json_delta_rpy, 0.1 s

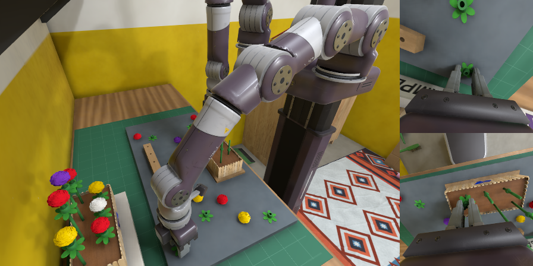R 295 -60 128, 0 0 -100, 2 100 0, 14. L 572 261 35, -1 0 -100, -23 97 0, 28. Base. Camera 643 526 564, -36 -74 -57, -90 44 0

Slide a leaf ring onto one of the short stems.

{"right": {"position": {"x": 0.6, "y": -0.4, "z": -5.0}, "grip": 0.00}}
